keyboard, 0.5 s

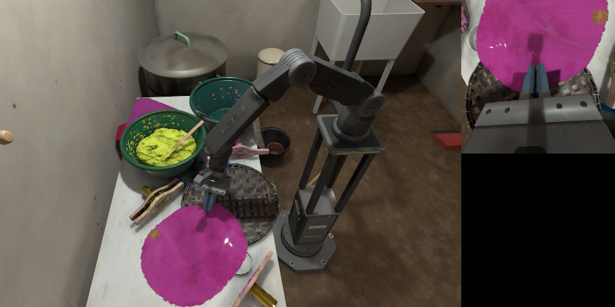R -62 768 461, -21 73 -65, -95 0 31, 2. Camera 1599, 1 75 66, 100 -1 0

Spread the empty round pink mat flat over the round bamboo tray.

> d84 f2 w84 e15 x2
